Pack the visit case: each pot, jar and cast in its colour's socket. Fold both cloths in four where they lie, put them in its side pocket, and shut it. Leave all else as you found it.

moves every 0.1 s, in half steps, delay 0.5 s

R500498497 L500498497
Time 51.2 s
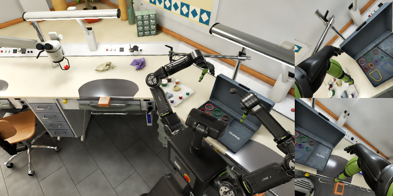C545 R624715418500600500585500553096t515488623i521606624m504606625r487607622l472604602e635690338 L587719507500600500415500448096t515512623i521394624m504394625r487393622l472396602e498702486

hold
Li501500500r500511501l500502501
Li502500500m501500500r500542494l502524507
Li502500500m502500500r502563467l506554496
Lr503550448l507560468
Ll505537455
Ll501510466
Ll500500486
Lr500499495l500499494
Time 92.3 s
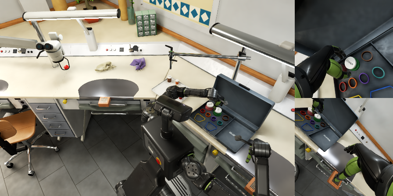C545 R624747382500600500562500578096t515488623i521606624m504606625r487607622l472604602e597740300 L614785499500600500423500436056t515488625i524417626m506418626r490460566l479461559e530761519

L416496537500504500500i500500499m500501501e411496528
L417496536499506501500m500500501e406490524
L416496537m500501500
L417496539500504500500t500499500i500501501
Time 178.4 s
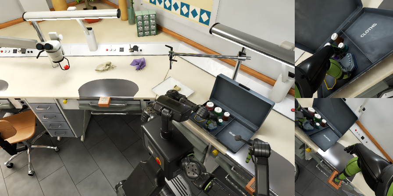C545 R624747382500600500562500578096t515488623i521606624m504606625r487607622l472604602e597740300 L598801468500600500414500450055t515489624i524418625m506420625r490457555l478458550e531770516

L497502500
L497504500
L497504500
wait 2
L497500500
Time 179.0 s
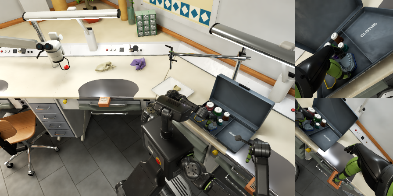C545 R624747382500600500562500578096t515488623i521606624m504606625r487607622l472604602e597740300 L598802467500600500414500449055t515489624i524418625m506420625r490457555l478458550e531770516

L497498503t501482498
L497500503
L497502503
hold
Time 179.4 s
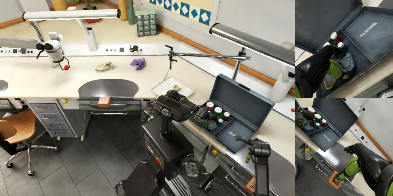C545 R623747382500600500562500578096t515488623i521606624m504606625r487607622l472604602e597740300 L598802467500600500414500449055t515488624i524418625m506420625r490457555l478458550e531770516

hold
L496498502
L495498503
hold
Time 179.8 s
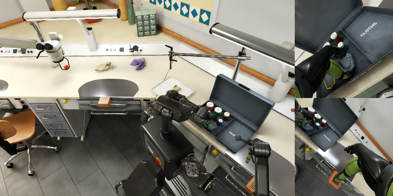C545 R624747382500600500562500578096t515488623i521606624m504606625r487607622l472604602e597740300 L598802468500600500414500449055t515489624i524418625m506420626r490457555l478458550e531770516

hold
L499498501t501486498i499509499m500505499
Lt500495500i500503500m500502500
Lt500501500i500499500m500499500
